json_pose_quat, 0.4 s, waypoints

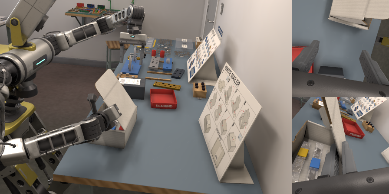R 450 -114 144, 12 98 -16, 80 0 60, 8. L 465 137 259, 0 -24 -97, -100 -1 0, 74. Base. Camera 682 -1093 677, -10 90 -43, 99 15 7
{"right": {"position": [0.450, -0.114, 0.144], "rotation": [0.251, -0.379, -0.660, -0.598], "gripper": 0.008}, "left": {"position": [0.465, 0.137, 0.259], "rotation": [0.084, 0.706, -0.698, 0.085], "gripper": 0.074}, "base": [0.000, 0.000, 0.000]}

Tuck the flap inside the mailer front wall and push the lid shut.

{"right": {"position": [0.450, -0.114, 0.143], "rotation": [0.252, -0.379, -0.659, -0.598], "gripper": 0.005}, "left": {"position": [0.467, 0.104, 0.259], "rotation": [0.086, 0.701, -0.703, 0.085]}}
